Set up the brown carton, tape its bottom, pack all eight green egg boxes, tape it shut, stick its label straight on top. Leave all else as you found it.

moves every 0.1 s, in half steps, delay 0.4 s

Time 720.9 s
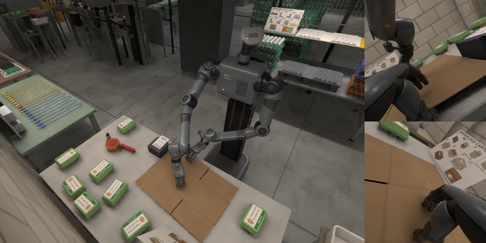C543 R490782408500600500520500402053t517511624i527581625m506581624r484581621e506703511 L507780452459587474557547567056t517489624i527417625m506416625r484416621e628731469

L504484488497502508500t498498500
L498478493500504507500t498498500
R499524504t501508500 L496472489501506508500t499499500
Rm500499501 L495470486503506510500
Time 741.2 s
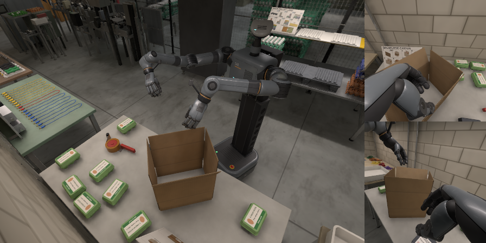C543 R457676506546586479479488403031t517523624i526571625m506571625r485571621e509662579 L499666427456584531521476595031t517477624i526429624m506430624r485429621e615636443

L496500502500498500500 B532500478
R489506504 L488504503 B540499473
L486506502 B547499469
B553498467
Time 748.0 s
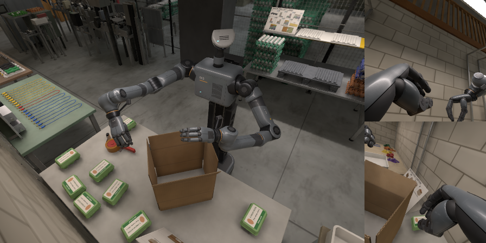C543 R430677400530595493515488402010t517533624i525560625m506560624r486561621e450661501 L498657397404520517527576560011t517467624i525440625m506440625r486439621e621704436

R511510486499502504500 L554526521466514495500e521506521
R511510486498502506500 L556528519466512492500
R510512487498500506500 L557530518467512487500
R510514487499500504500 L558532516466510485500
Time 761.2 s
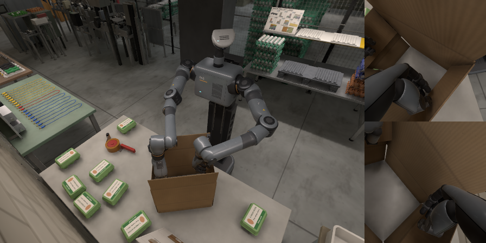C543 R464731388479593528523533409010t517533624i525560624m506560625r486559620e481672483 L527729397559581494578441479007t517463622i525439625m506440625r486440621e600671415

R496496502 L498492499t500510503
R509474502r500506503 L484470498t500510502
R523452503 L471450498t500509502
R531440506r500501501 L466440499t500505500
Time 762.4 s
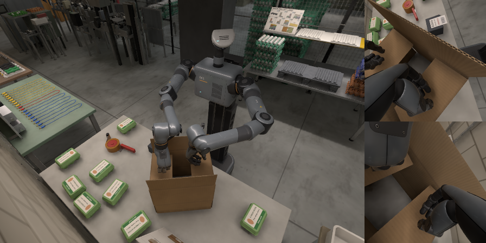C543 R471709388479593529523533408010t517533624i525560624m506560625r486561621e474667485 L519707396559581494578441479012t517468624i525439625m506440625r486440621e592663414

R492432497 L506430502e498458503
R497460498 L504460501502500501500e499472502
Le502488501
hold
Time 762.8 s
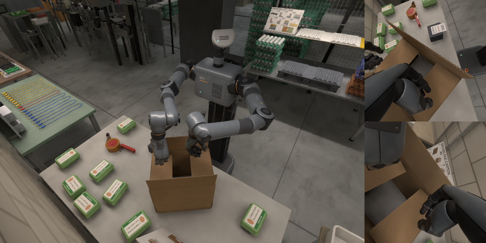C543 R469691388479593529523533409010t517533624i525560624m506560625r486560621e477657482 L519689397559581494578441480011t517467624i525439625m506440625r486440621e591656414

hold
hold
R500494503497496498500 L498494499498500506500
R502490507495492496500 L499486492495498514500
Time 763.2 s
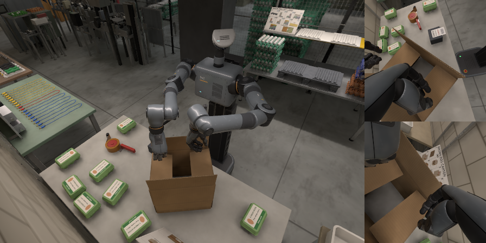C543 R469684387479593529523533409010t517533624i525560624m506560625r486560621e485648481 L520682397558581494579442479011t517467624i525439625m506440625r486440621e591650414

R505488514494490495500 L493482477493496520500
R507486520494488495500 L486482462493496522500
R507484530493488492500 L480484447493498525500
R511486538493486492500 L477486437492498527500
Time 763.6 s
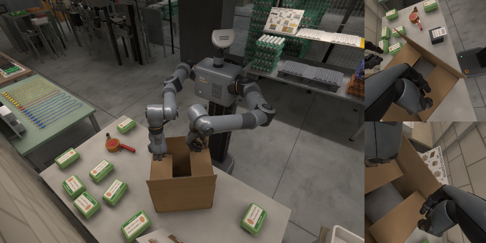C543 R468683387479594527525532409010t517533624i525560624m506560625r486560621e483649481 L520681396556583493580444480011t517467624i525439625m506440625r486440621e591650414

R517488548493486492500 L475492431492496527500
R521490556493486492500 L471496425492496524500
R524492564493484492500e444540551 L470502424492496524500
R527496571493482492500 L467506425492496524500
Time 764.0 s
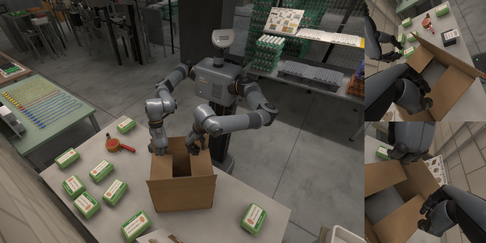C543 R470680392481596520535526410010t517533624i525560624m506560625r486560621e469656486 L516678387541591490589458485011t517467624i525439625m506440625r486440621e594650414

R531500581492482491500 L467512425492498524500
R535506587492482491500 L468518426492498524500
R535514589493480490500 L472528428492496524500
R538522589491478488500 L472536434491496526500
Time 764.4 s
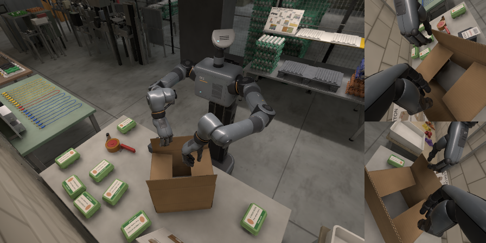C543 R475678405484598512546518413010t517533624i525560624m506560625r486560621e456665495 L509677370524596487596475489011t517467624i525439625m506440625r486440621e590651414

R538536586488476489500 L475544441489496527500
R535550577488474489500 L477552450489496527500
R527570553490474487500 L482564464489496527500
R517580523490474487500 L488568483491496526500
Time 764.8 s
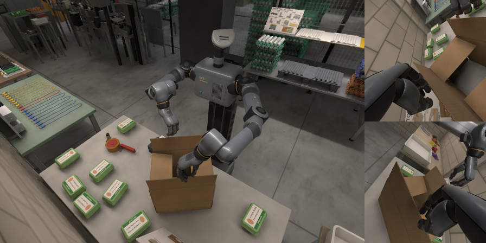C543 R482680423489599502559509420010t517533624i525560624m506560625r486560621e447677508 L501682354507598482599492492011t517467624i525439625m506440625r486440621e583654414

R510548480492484491500 L491538521497498518500
R508504446495494496500 L495500556
R508482430 L496482575503500502500
R508482430496500499500 L496486578506500499500
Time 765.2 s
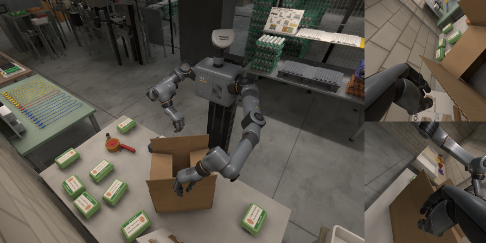C543 R489693437498600491573496432010t517533624i525560624m506560625r486560621e444692524 L496694345488596475599511495011t517467624i525439625m506440625r486440621e583663414

R504494428490502500500 L494496574510502500500i500500499
R502510431490502500500r500502500 L493508565513502500500
R501518446491500498500r500503501 L494514548518502496500
R502522461493500500500r500505501 L495520534522504494500
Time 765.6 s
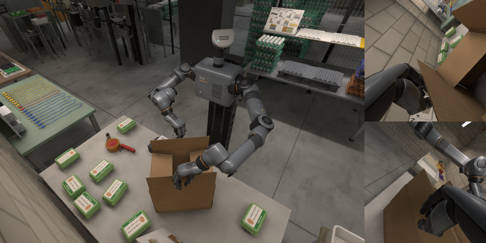C543 R491694425501599488577492436010t517533624i525560624m506560625r486559621e447694520 L495695357483595475599517496011t517467624i525439625m506440625r486440621e594669414

R500524467494500501500r499506502 L494520528522504494500
R501524468494500501500r499507502 L495522526520502493500i500499501
R501526473493500500500r499508502 L496524522520502493500
R500530477 L497530518523502493500i500498501
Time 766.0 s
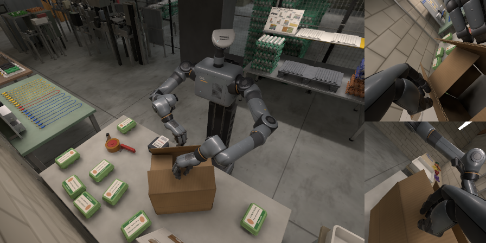C543 R492696413502598482576487437010t517533624i525560624m506560625r487556620e451692512 L494696369484598485599515497010t517467624i525440624m506440625r486440621e599670415

R501534478496500499500r499510503 L497532518523502493500i500498501
R501536478496500499500 L496536515522502491500
R500542483493500500500r499510503 L497544510527502491500
R501546488493500500500r499509503 L497548508530502490500i500497501
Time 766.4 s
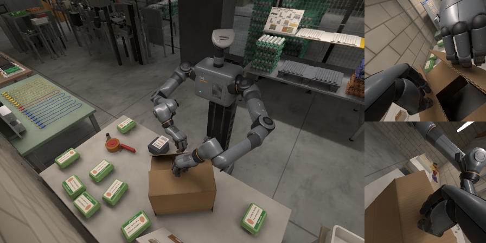C543 R492702406502597477576484437010t517533624i525560624m506560625r486557619e454694510 L493701375489599503599511498010t517467624i525441624m506440625r486440621e595672415

R502542494496498499500r499508503 L498542503524502491500i500499500
R501532496498498499500 L497530500516502495500
R500524497r500499500 L498518499i500501499
R501514498r501494498 L500506497t501501500
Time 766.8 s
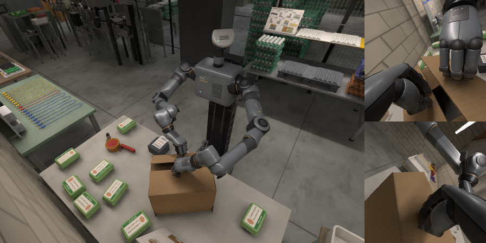C543 R492708403502596472576480438010t517533624i525560624m506559624r486562621e455696510 L493707378494598519600506499010t516466624i525439625m506440625r486440621e591674415

R501486506r501493498 L502478487501500498500r500499500
R499454514 L503446477
R497432523 L502428474t499501500
R498422526 L501424478
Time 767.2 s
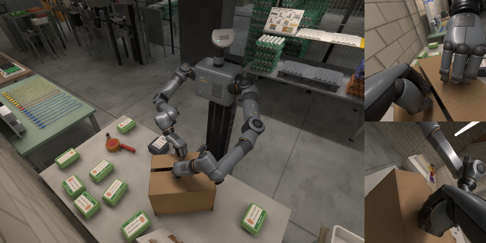C543 R492711402502595469576479439009t516534623i525560624m506560625r486567623e456699512 L493711380497596528600504498010t517466624i525439625m506440624r486440621e585675416

R498422526 L500422480
R499428524 L500428480
R499454514 L501456488
L501486496
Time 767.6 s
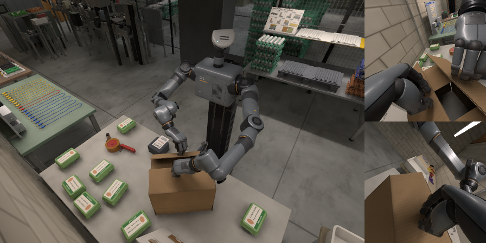C543 R492698406502595470576479439010t517533624i525560624m506560625r486560621e453695511 L493697374498596529600503498011t517467624i525440624m506440625r486439621e581668415

hold
hold
R482508514500506497500t500497500i500503500m500503500r500503500
R460516530502514494500t500492500i501509500m500509500r499509500
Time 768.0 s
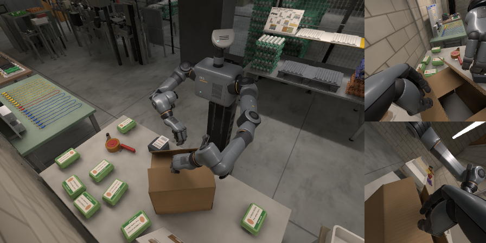C543 R492688409502595470576479439010t517533624i525560624m506560625r486560621e451691511 L493687372498596529600503498011t517467624i525440624m506440625r486439621e577662415

R436518544504520491500t500486500i501514501m500512500r499509500
R420512552503524490500t500483500i502517501m500513500r499512500
R413504555503526490500t500487500i501513500m500513500r499511500
R415496556504526491500t500492500r499511500
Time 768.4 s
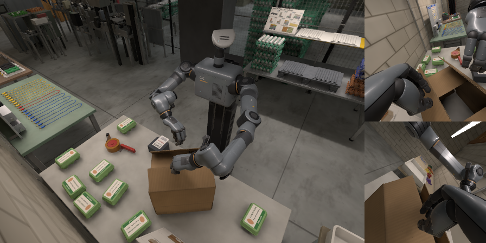C543 R489689411503596471574478436013t517532624i525562624m506562625r486562621e450692512 L494687371498596529600503498011t517467624i525440624m506440625r486439621e577661415

R417490557506524492500
R417488557506522492500
R415490556505522494500
R415496556506522495500e491502548
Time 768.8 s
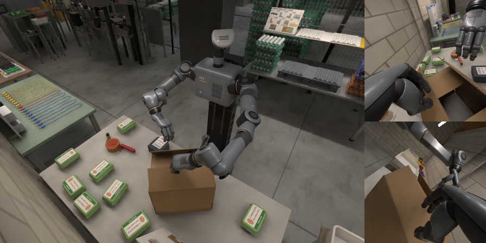C543 R472691422505596472559475424047t517515624i527580625m506578625r485576621e446697526 L493687372498596529600503498011t517467624i525440624m506440625r486439621e577661415

R414500558506522495500
R413506555506522495500
R416514554506522495500
R416520554506524495500
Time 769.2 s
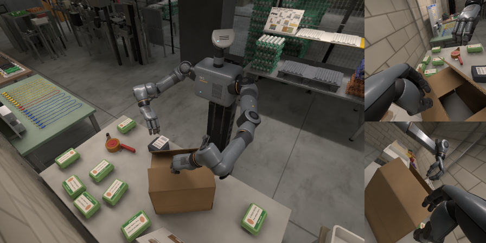C543 R451689436505597475542475413052t517512624i527581625m506581625r484581621e441698541 L493687372498596529600503498011t517467624i525440624m506440625r486439621e577661415

R419528554505522496500
R420538552505522496500
R424548550507522498500
R428554548507520498500
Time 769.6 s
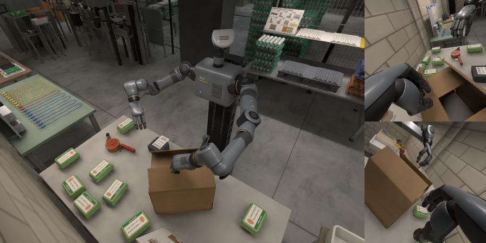C543 R434691446506597478527477407052t517512624i527581625m506581625r484581621e440698550 L493687372498596529600503498011t517467624i525440624m506440625r486439621e577661415

R432560544507520498500
R436566542507520498500
R440572540506518499500
R442576537506518499500
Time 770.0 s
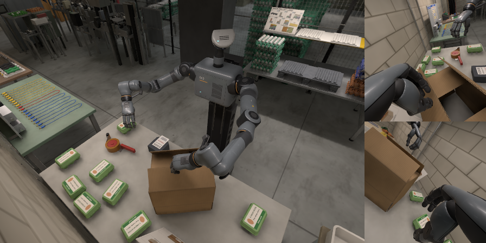C543 R417700457505598481511481402052t517512624i527581625m506581625r484581621e442699560 L493687372498596529600503498011t517467624i525440624m506440625r486439621e577661415

R447580533507518500500
R451582531507518500500
R454586531507518500500
R458588529507518500500
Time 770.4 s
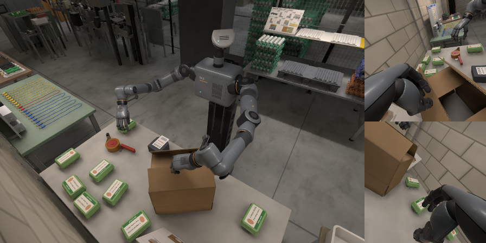C543 R403715466504599485497485401052t517512624i527581625m506581625r484581621e444702566 L493687372498596529600503498011t517467624i525440624m506440625r486439621e577661415

R462592524507520500500
R465592523507520500500
R469594521509520502500
R474592515509522502500
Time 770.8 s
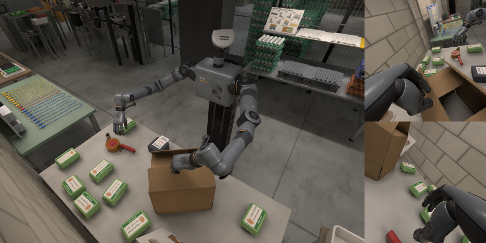C543 R392733473503599490483490402052t517512624i527581625m506581625r484581621e447705569 L493687372498596529600503498011t517467624i525440624m506440625r486439621e577661415

R483576510508522503500
R492554504508518503500
R497528500
hold
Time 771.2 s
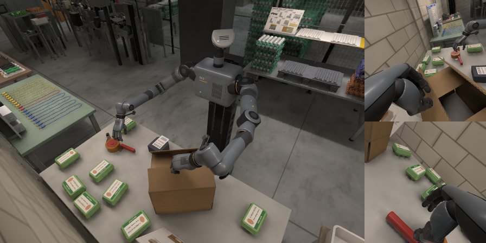C543 R385754478502600495468496405052t517512624i527581625m506581625r484581621e450709568 L493687372498596529600503498011t517467624i525440624m506440625r486439621e577661415

hold
hold
R496538499500506500500
R491574496500512500500
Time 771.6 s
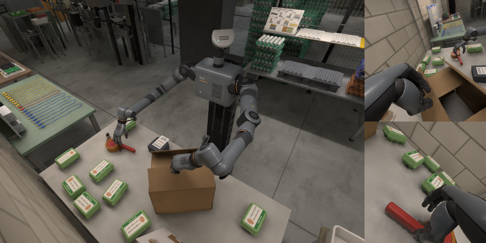C543 R383764479501600499459500409052t517512624i527581625m506581625r484581621e452712566 L493687372498596529600503498011t517467624i525440624m506440625r486439621e577661415

R494572495
R498550496
R501540498
R502536501
R502524501
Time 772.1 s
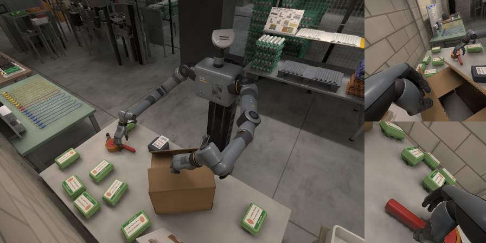C543 R382772479501600500455500411052t517512624i527581625m506581625r484581621e454714563 L493687372498596529600503498011t517467624i525440624m506440625r486439621e577661415

hold
hold
Rt500504500i500497500m500497500r500497500
Rt500506500i500495500m500495500r500495500
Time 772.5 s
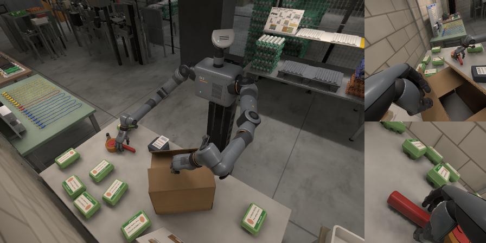C543 R382781478501600499454500411052t517512624i527581625m506581625r484581621e455716559 L493687372498596529600503498011t517467624i525440624m506440625r486439621e577661415

Rt500506500m500495500
Rt500505500i500495500m500495500r500495500
Rt500504500i500495500m500495500r500495500
Rt500504500i500495500m500495500r500495500
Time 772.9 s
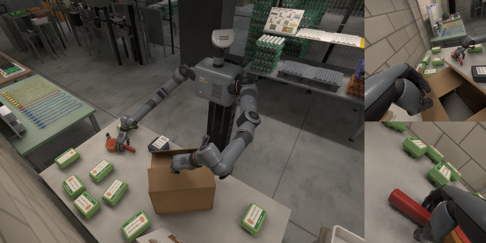C543 R382782478500600499454500411049t517514624i527580625m506580625r484580621e455716559 L493687372498596529600503498011t517467624i525440624m506440625r486439621e577661415

Rt500504500i500495500m500495500r500495500
Rt500504500i500495500m500495500r500495500
Rt500505500i500495500m500495500r500495500
Rt500505500i500495500m500495500r500495500
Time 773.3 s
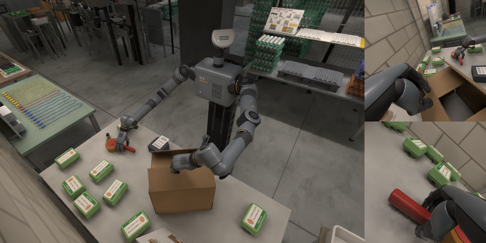C543 R382782478500600499454500411036t517520624i526573625m506573625r485574621e455716559 L493687372498596529600503498011t517467624i525440624m506440625r486439621e577661415

Rt500505500i500495500m500495500r500495500
Rt500505500i500495500m500494500r500495500
Rt500505500i500495500m500499500r500495500
Rt500506498i500497499m500498499r500499500
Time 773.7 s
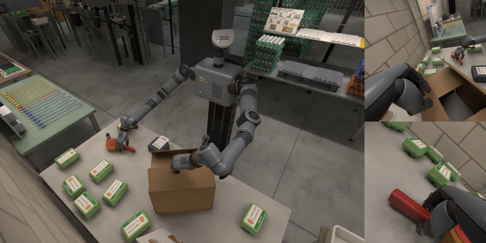C543 R382782478500600499454500411025t517525624i525567625m506567625r486568621e455716559 L493687372498596529600503498011t517467624i525440624m506440625r486439621e577661415

Rt502517494i499493497m500495497r500497499
Rt503526490i499487495m500492496r500495498
Rt503528489i499485495m500491496
hold
hold
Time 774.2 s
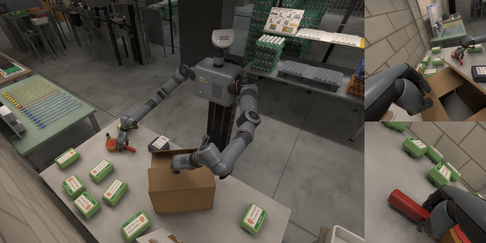C543 R381782478500600499454500411019t517528624i525563625m506564625r486563622e455716559 L493687372498596529600503498011t517467624i525440624m506440625r486439621e577661415

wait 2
R499478502494504491500
R496458502489506482500
R496448502487506478500
R496448502487504478500
R496446502487504478500 L502498501
